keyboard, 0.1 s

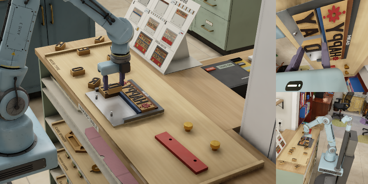R -42 787 1394, 0 100 0, 88 0 48, 50. Camera 860, 1 51 86, 100 -3 0

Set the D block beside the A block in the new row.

> a1 f5 x9
